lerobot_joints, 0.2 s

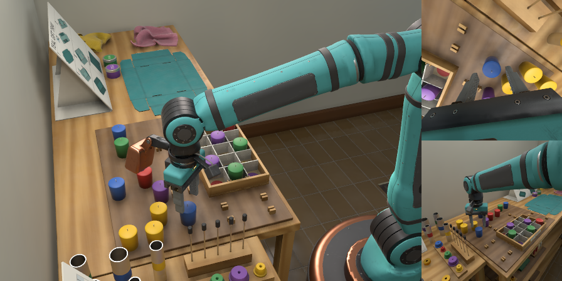R joints -13 3 104 0 73 37, 660 139 87, 0 0 -100, 40 92 0, 57. Camera 538 885 827, 7 -80 -60, -100 -8 -1
{"j1.pos": -13.1, "j2.pos": 2.9, "j3.pos": 104.2, "j4.pos": -0.1, "j5.pos": 72.8, "j6.pos": 36.5, "grip.pos": 52}

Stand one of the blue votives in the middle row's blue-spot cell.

{"j1.pos": -13.0, "j2.pos": 3.4, "j3.pos": 106.1, "j4.pos": -0.1, "j5.pos": 70.3, "j6.pos": 36.5, "grip.pos": 52}
